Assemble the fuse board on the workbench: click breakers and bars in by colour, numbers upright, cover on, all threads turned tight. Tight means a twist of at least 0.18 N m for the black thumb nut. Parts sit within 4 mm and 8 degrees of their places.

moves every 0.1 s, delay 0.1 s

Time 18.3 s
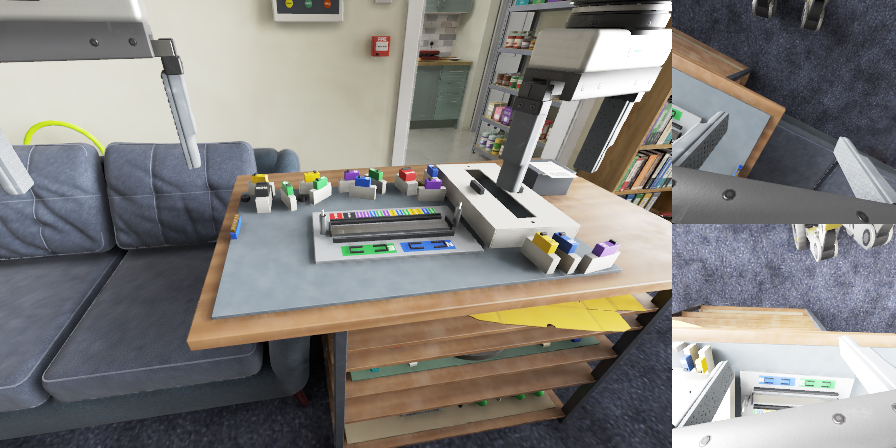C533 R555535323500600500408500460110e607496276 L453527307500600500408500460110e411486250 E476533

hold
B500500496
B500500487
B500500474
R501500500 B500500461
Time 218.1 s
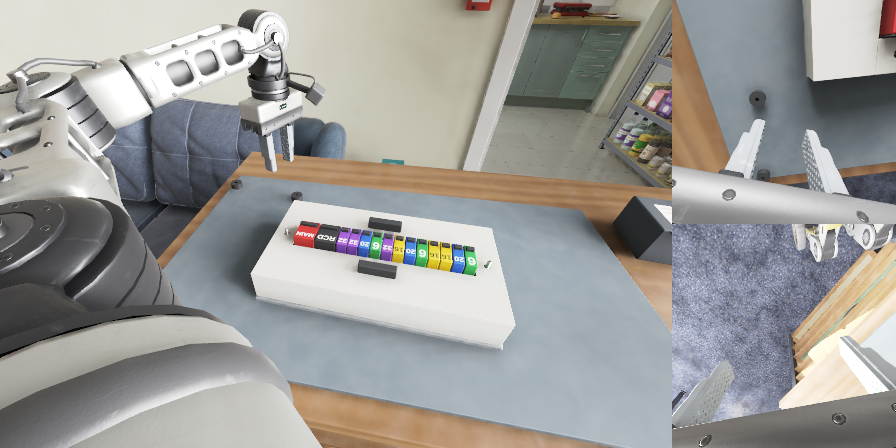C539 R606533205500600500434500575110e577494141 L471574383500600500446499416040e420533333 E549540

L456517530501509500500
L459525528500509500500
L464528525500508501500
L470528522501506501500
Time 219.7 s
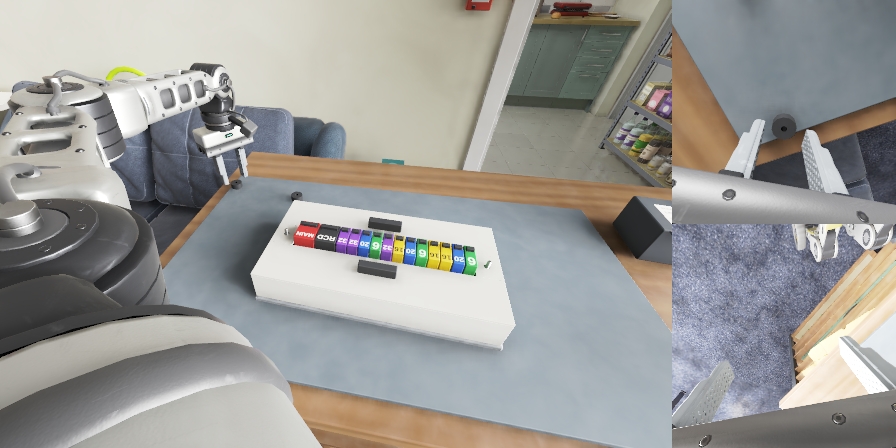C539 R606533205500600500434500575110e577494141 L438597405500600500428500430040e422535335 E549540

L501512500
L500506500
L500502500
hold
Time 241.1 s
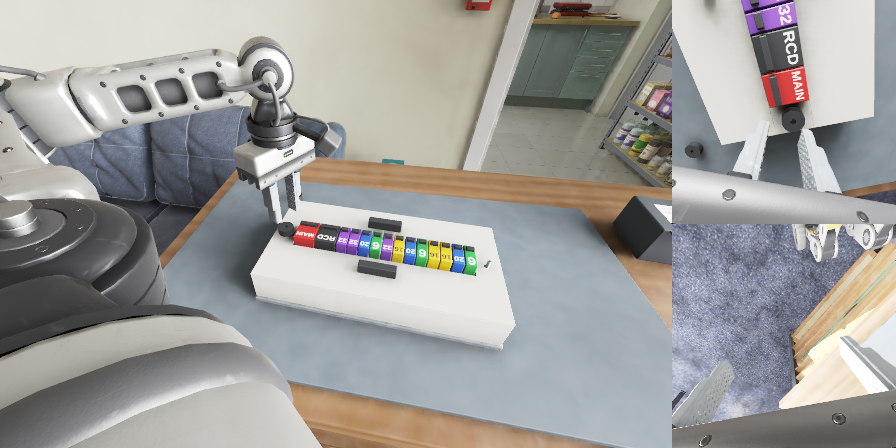C539 R606533205500600500434500575110e577494141 L477578350500600500436500423032e410531324 E549540

L499504540500512500500
L498508545500514500509
L498512548500515500500
L498516548500515500500
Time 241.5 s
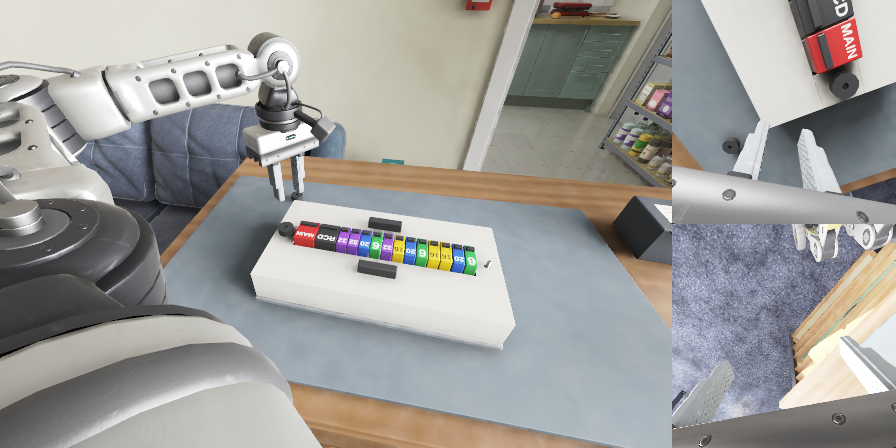C539 R606533205500600500434500575110e577494141 L477580367500600499423500436032e415533329 E549540

L499520546501514500500
L499521541501512500500
L499519534501510500500e517503512
L499516525501508500500e514502510
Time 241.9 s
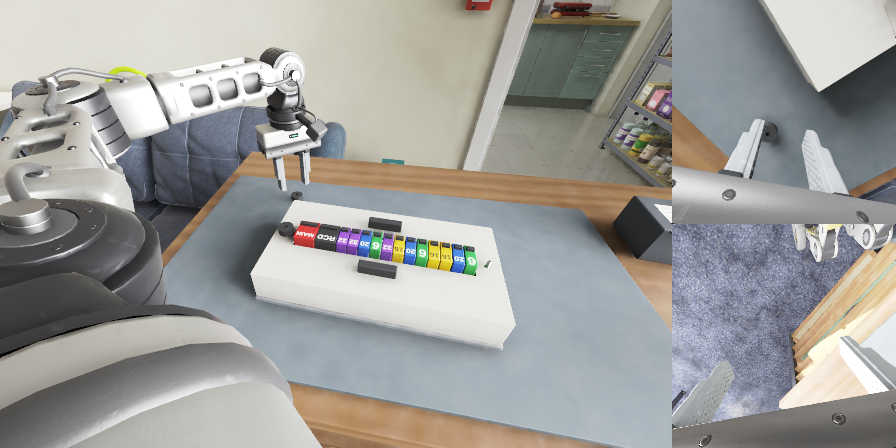C539 R606533205500600500434500575110e577494141 L476588385500600499412500452041e423535335 E549540

L499511517501506500500e510501507
L500507510
hold
hold
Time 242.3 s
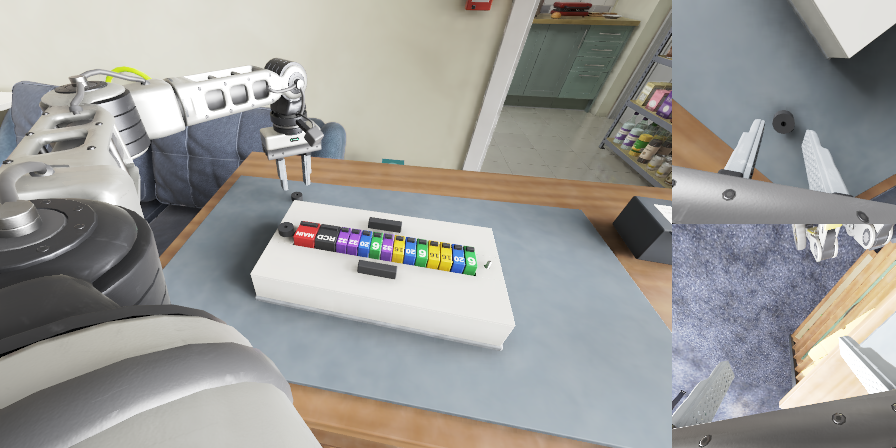C539 R606533205500600500434500575110e577494141 L476592392500600500409500458041e428536338 E549540

L500500500
hold
L500503500
L500508500
L500514500500501500500
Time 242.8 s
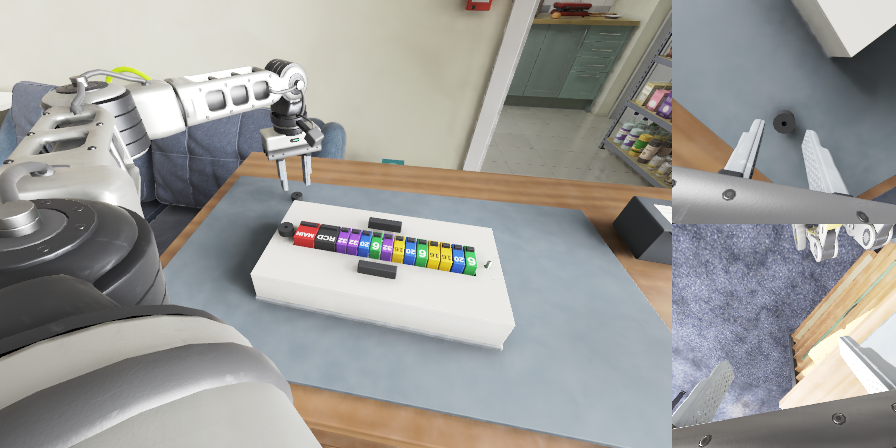C539 R606533205500600500434500575110e577494141 L476593392500600500409500458041e428536338 E549540

L499518500
L500518500
L500514500
L500509500
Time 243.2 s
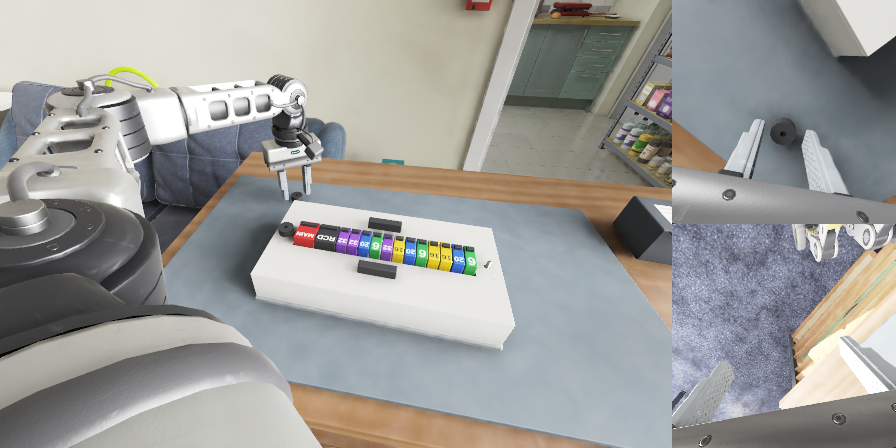C539 R606533205500600500434500575110e577494141 L476600392500600500409500459041e428537338 E549540

hold
hold
L500499501500500500470
hold
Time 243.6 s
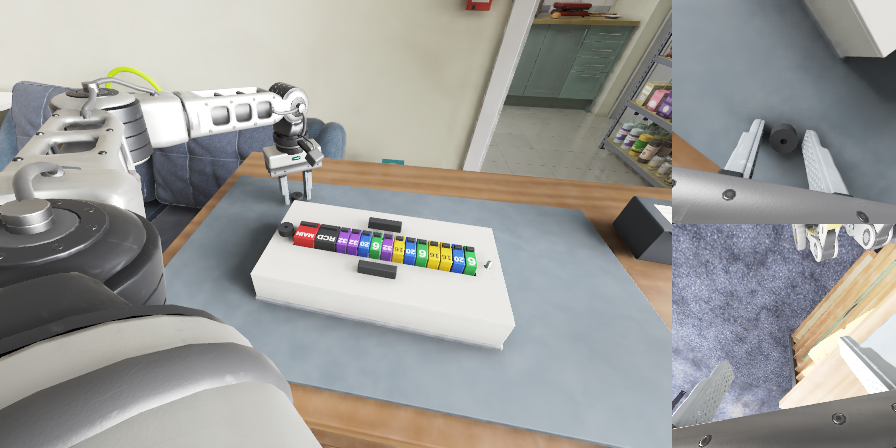C539 R606533205500600500434500575110e577494141 L476602392500600500409500459041e429538338 E549540

L500500500
hold
L500499500
L501493498500499500500
L505486496500497500500
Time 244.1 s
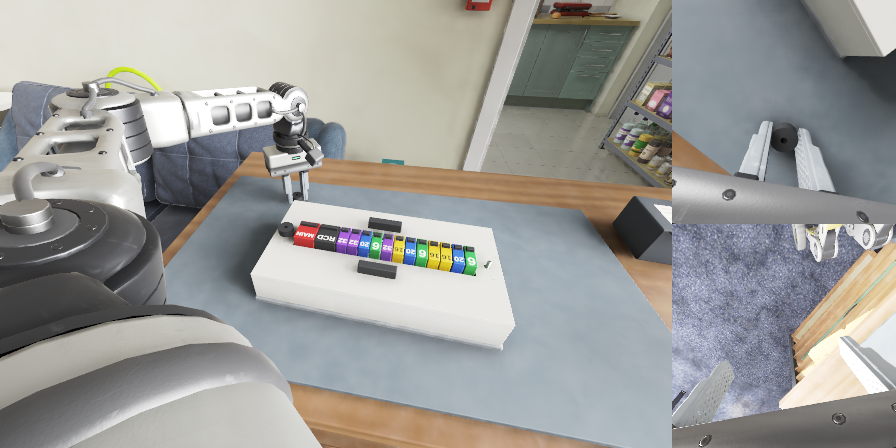C539 R606533205500600500434500575110e577494141 L476602392500600500409500459025e429538338 E549540

L512478491500494500500
L519473485500492500500
L526469479500488500500
L531468474500485500500
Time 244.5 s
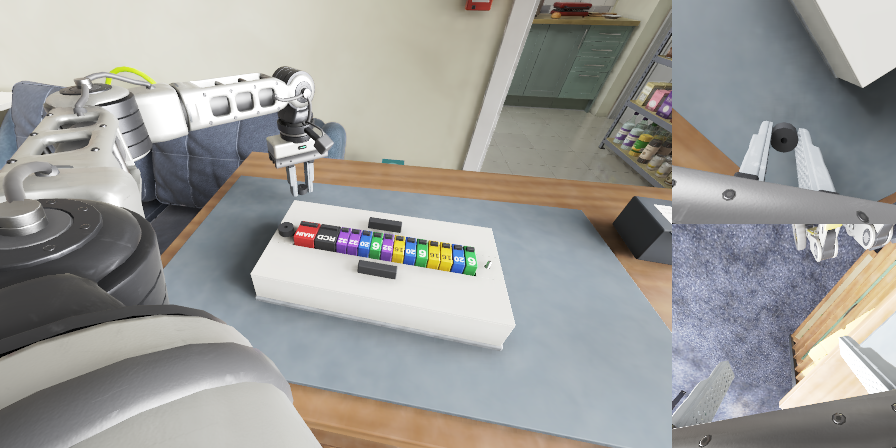C539 R606533205500600500434500575110e577494141 L479595389500600500412500453025e428537338 E549540

L536472471500484500500
L538478469499482500500
L540486467499481500500
L541492466500481500500e521497509
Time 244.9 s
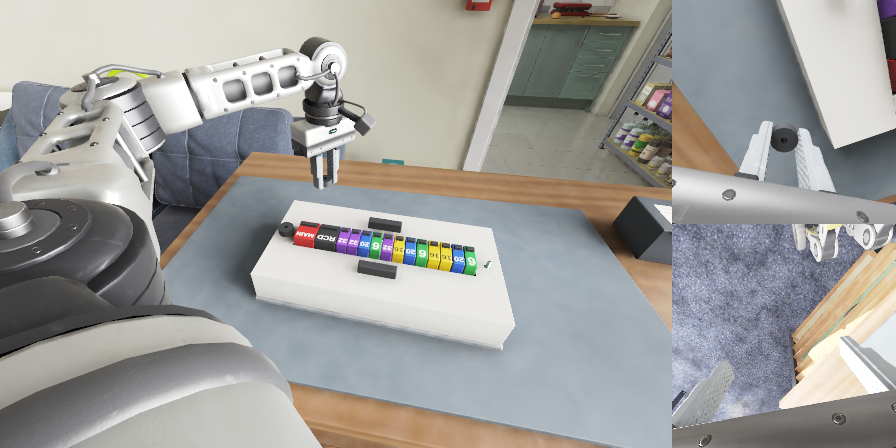C539 R606533205500600500434500575110e577494141 L495581376500600500426500433025e433536341 E549540

L541495467500481500500
L540495467500480500500
L540496467499480500500
L541497467500481499500
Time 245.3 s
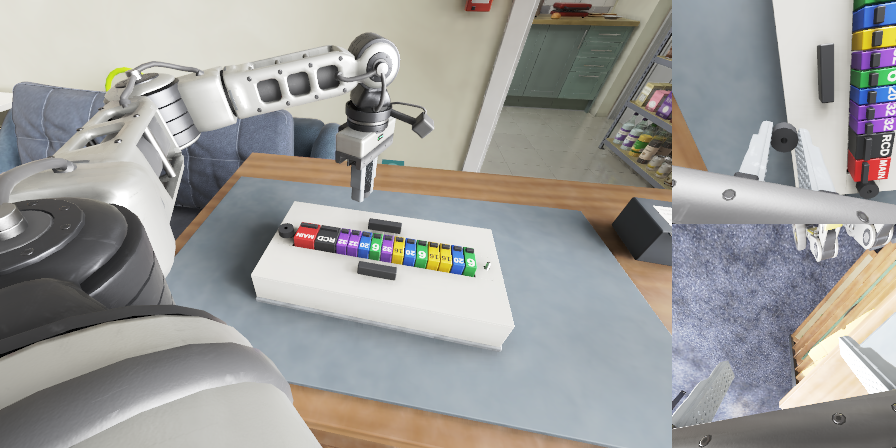C539 R606533205500600500434500575110e577494140 L513579362499600501448500415025e444536345 E549540

L541497467500481499500
L541497467500480500500e537496505
L540498467500480500500
L540499467500481500500
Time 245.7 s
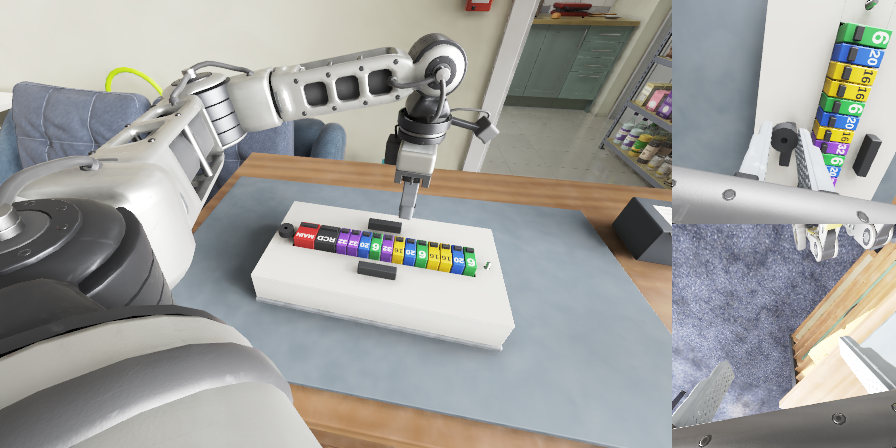C539 R606533205500600500434500575110e577494140 L530577348500600500474500403025e459535347 E549540

L540500467500481500500
L539501468500481499500
L535503472500483499500
L528506477500486500500
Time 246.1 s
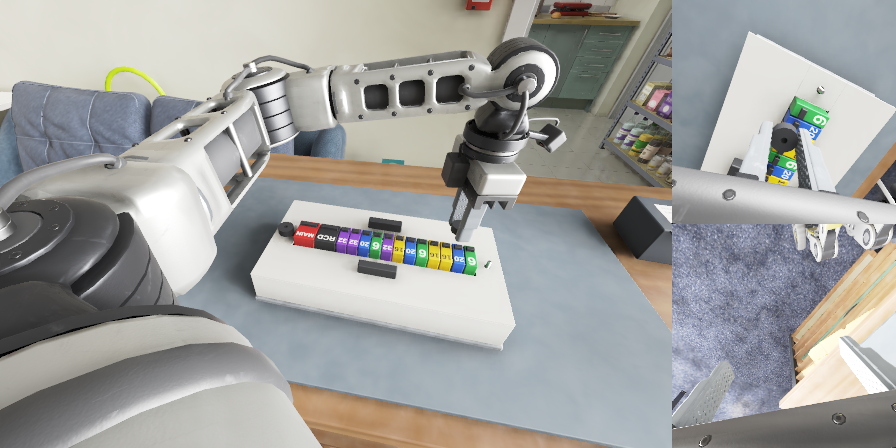C539 R606533205500600500434500575110e577494141 L547577334500600501502501400025e478534346 E549540

L518509485500491500500
L509510493500496499500
L503507498
hold
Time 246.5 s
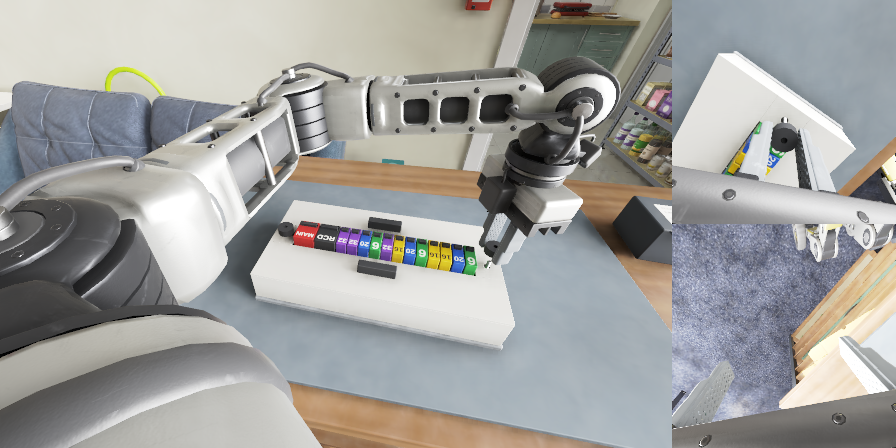C539 R606533205500600500434500575110e577494141 L556580327500600501516501401025e487536344 E549540

hold
hold
L500503501499499500500
L500507501
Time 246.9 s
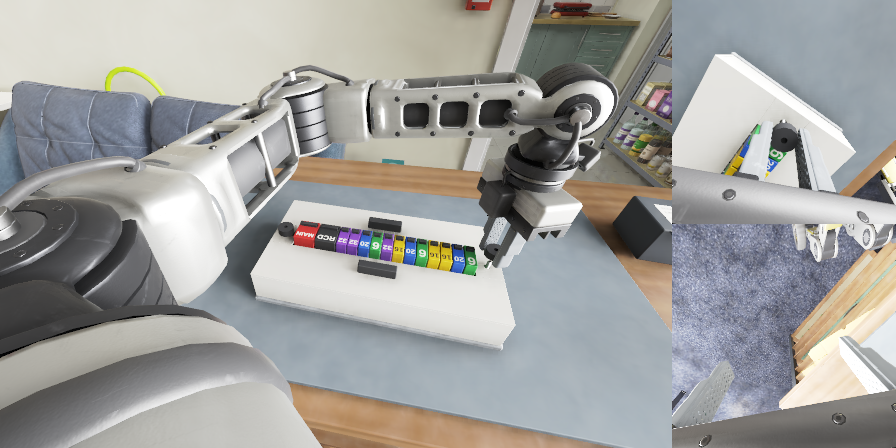C539 R606533205500600500434500575110e577494141 L556581326500600500516500401025e487536344 E549540

L500507502
L500505503
L498503501
L497501499
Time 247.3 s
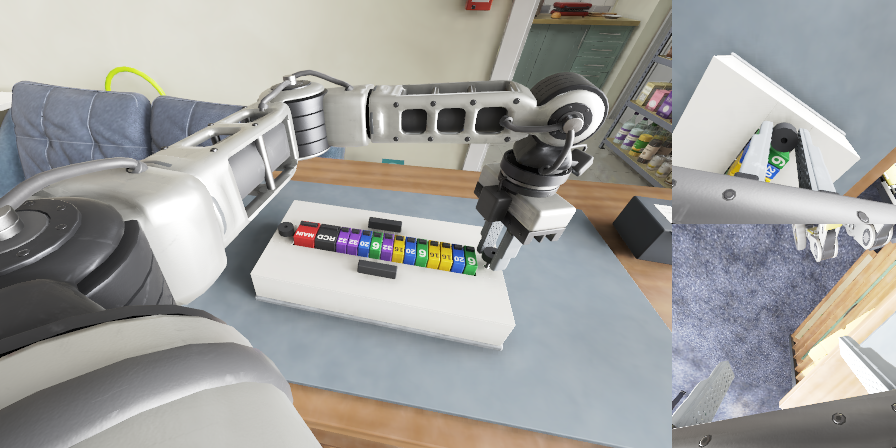C539 R606533205500600500434500575110e577494141 L556583327500600499517499401025e486537344 E549540

L498501497
L501502497
L503502498
L504502499
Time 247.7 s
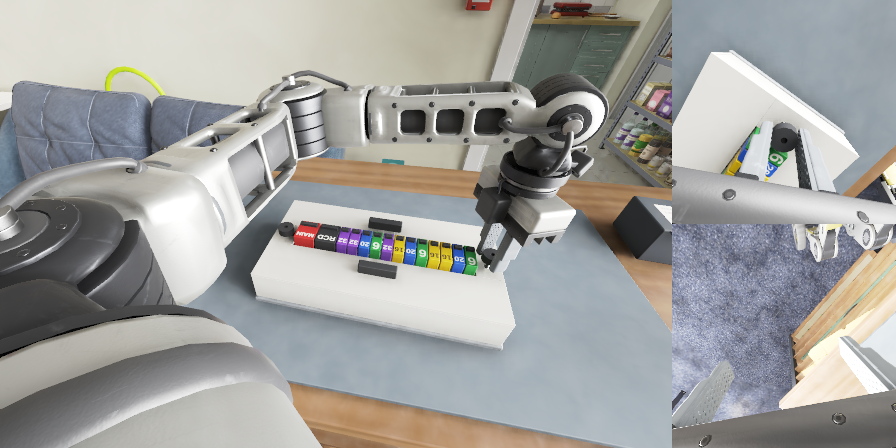C539 R606533205500600500434500575110e577494141 L556583326500600500517500401025e486537344 E549540

L503502501
L502502503
L500504502
L498506501
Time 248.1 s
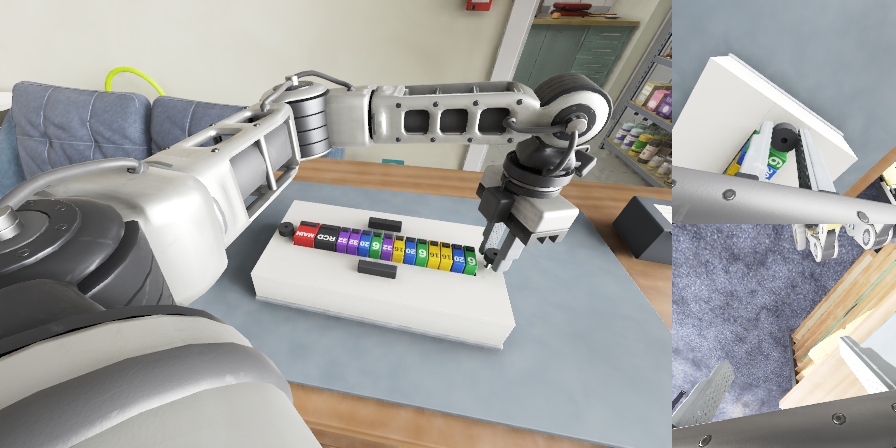C539 R606533205500600500434500575110e577494141 L557583327500600499517499401025e487537344 E549540

L498508500
L498509500500503501500
L498510500500522501500
L498510500500542501500
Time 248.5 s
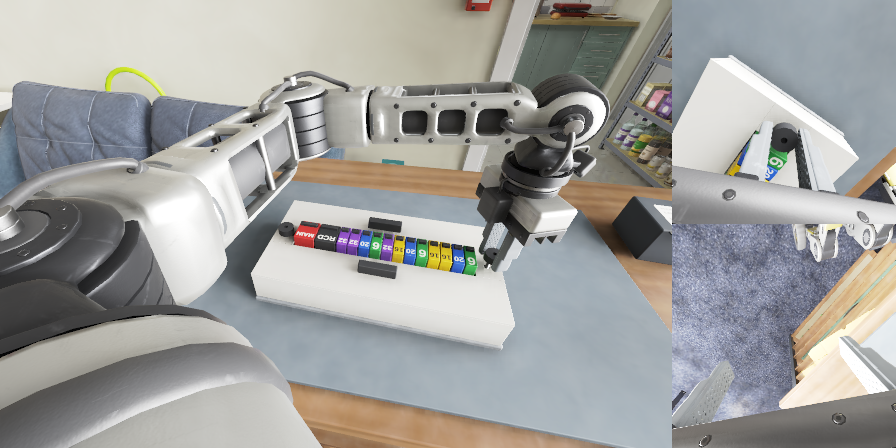C539 R606533205500600500434500575110e577494141 L557583327501600500512500401025e487537344 E549540

L498510501500553501500
L498510501500551501500
L499510501500533501500
L499510501
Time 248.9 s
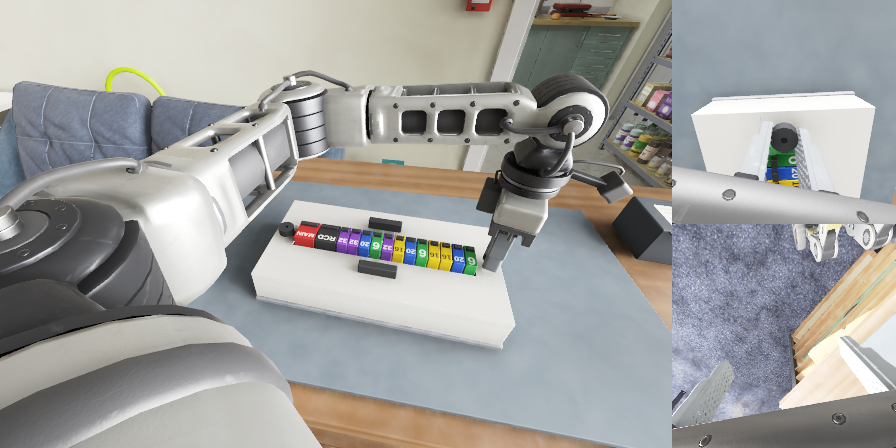C539 R606533205500600500434500575110e577494141 L557583327501600500446501416025e487537344 E549540

L499510501500503501500
hold
L499509501
L499506501
L499502501499496501500
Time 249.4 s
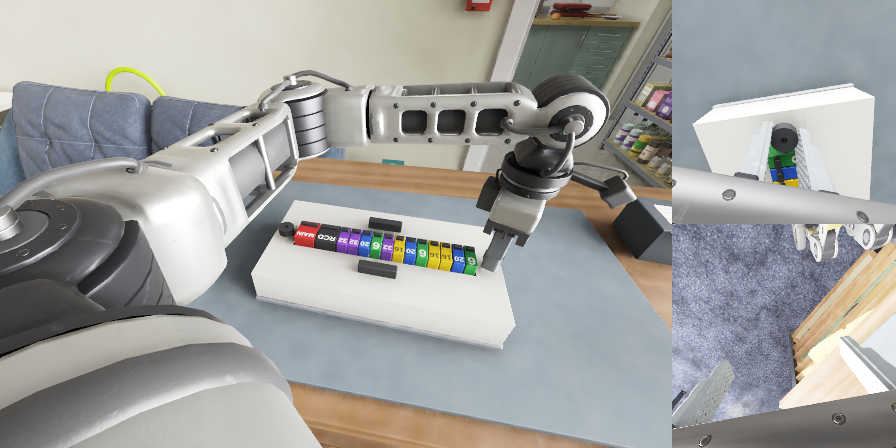C539 R606533205500600500434500575110e577494141 L557583327501600500441501419025e487537344 E549540

L499501501499478501500
L499501501500458501500
L500501500500448501500
L501500500500450500500
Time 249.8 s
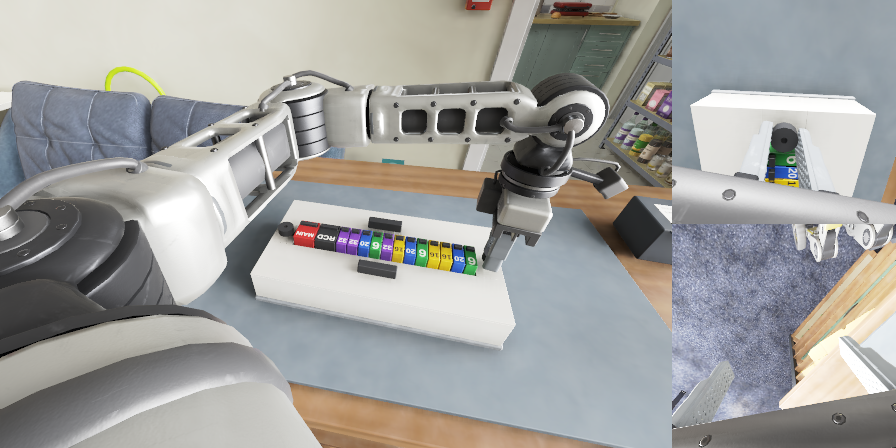C539 R606533205500600500434500575110e577494141 L556584327500600499469499405025e486537344 E549540

L500500501500468500500e500498500
L500500502500488500500
L499500500
L499500498
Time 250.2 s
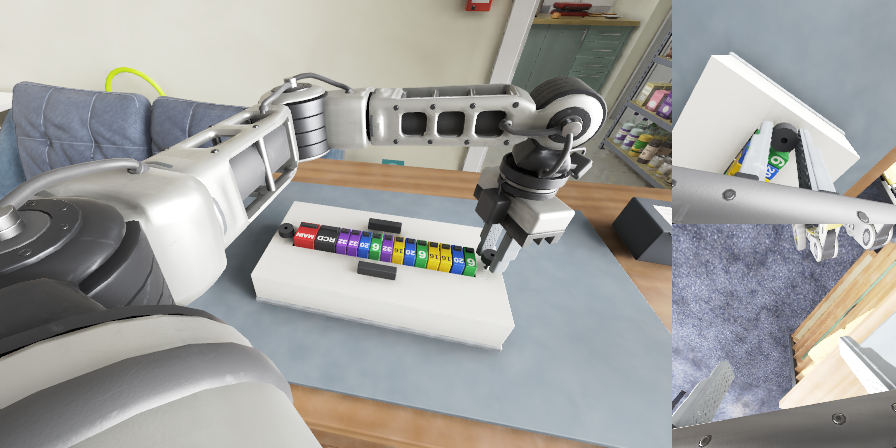C539 R606533205500600500434500575110e577494140 L556584327500600499517499401025e486538344 E549540

L501500498501500500500
L503500499
L501500502500500500500
L500500504
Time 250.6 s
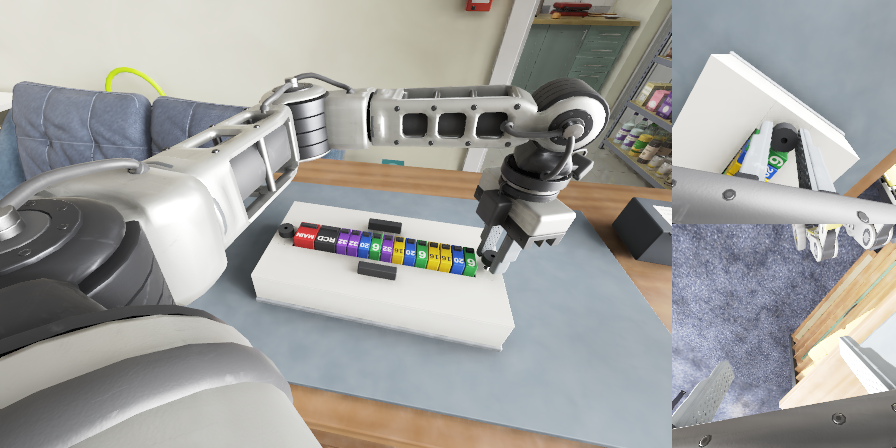C539 R606533205500600500434500575110e577494140 L556584327500600500517500402025e487538343 E549540

L498500503
L497500502
L497500500
L497500499
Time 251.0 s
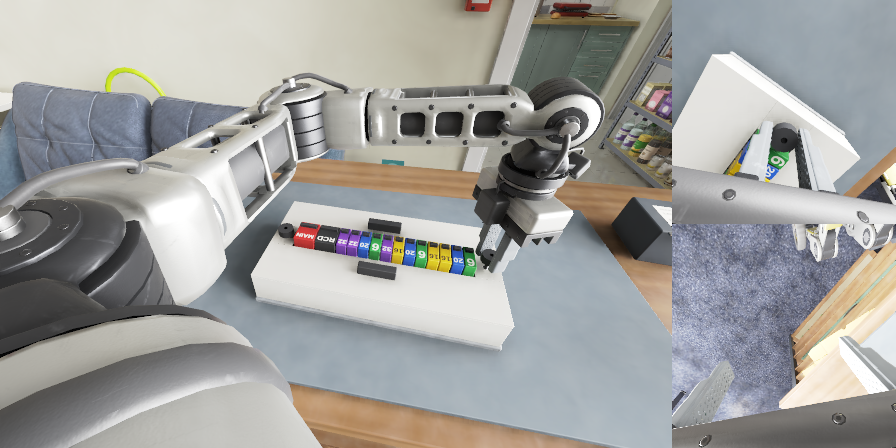C539 R606533205500600500434500575110e577494140 L556584327500600499517499401025e486538344 E549540

L498500498
L498501497
L500501496
L501501496
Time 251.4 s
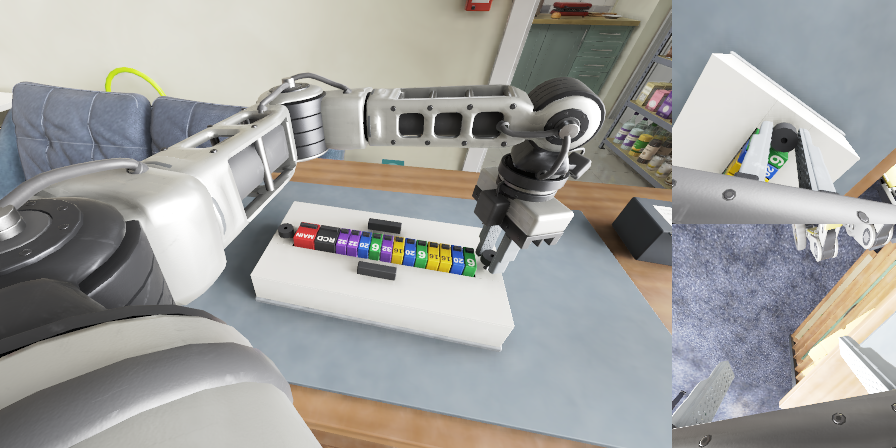C540 R606533205500600500434500575110e577494140 L556584327501600500517500402025e486538344 E549540

L502500497
L503500498
L504500499
L504500501
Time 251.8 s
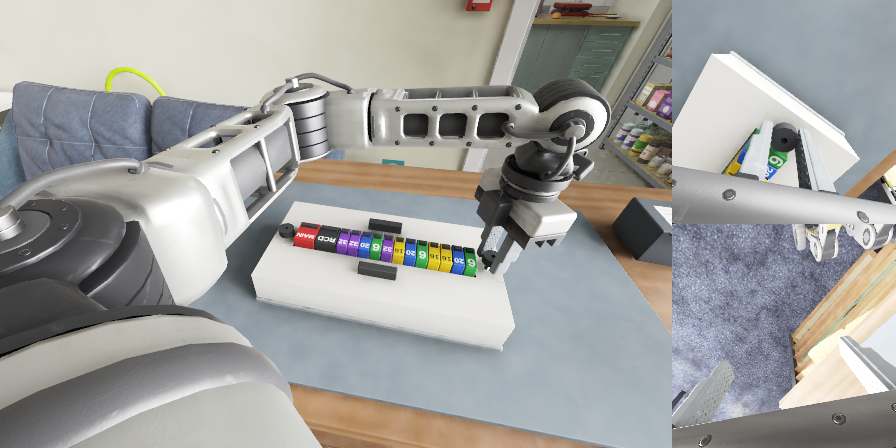C540 R606533205500600500434500575110e577494140 L556584327499600500518500402025e487538343 E549540

L503500502
L502501503
L501502502
L500504500
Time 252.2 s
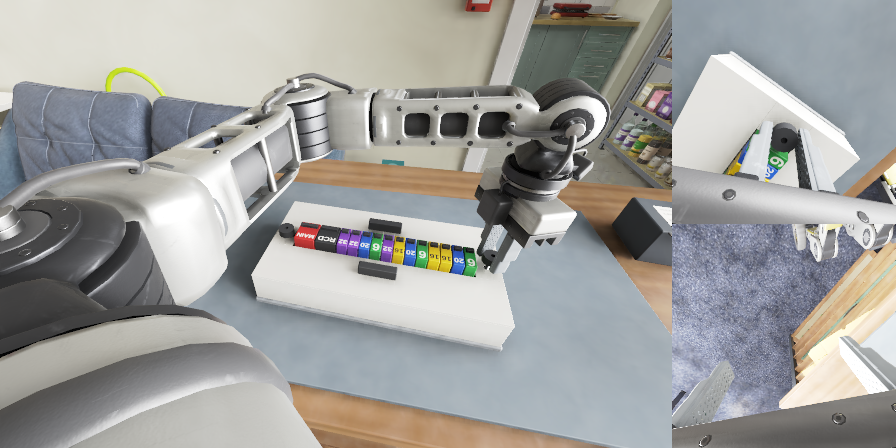C539 R606533205500600500434500575110e577494141 L556585327499600499517500401025e487538343 E549540

L500506499
L500505499500504500500
L500503500500522500500
L500502500500542500500
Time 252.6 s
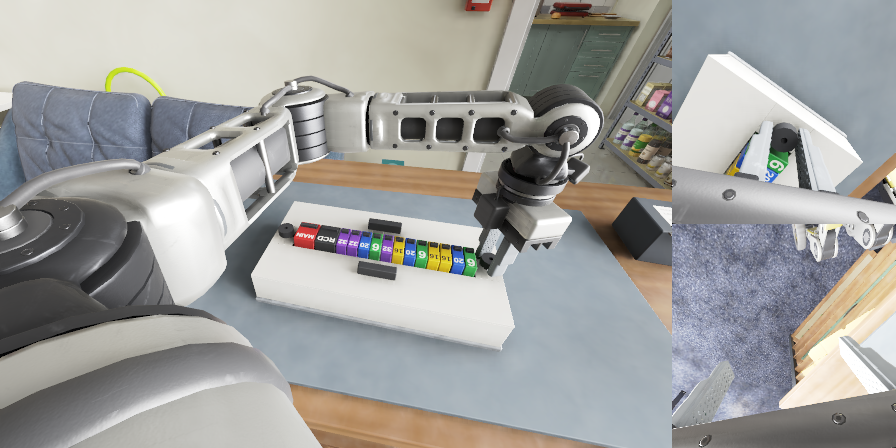C539 R606533205500600500434500575110e577494140 L556586327500600500517500401025e486539344 E549540

L500502500500553500500
L500502500499551500500
L500502500499533500500
L500502499500513500500
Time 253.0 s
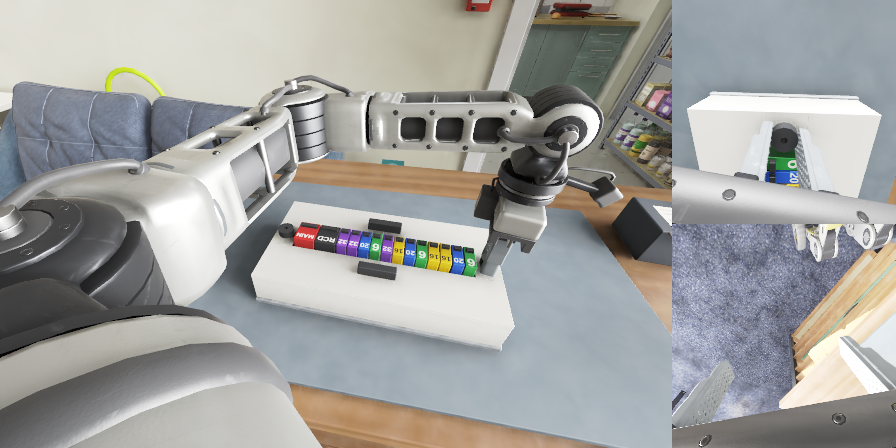C539 R606533205500600500434500575110e577494140 L556586327500600500451500413025e486539344 E549540

hold
hold
L500502499500500500510
L500502499499500500505
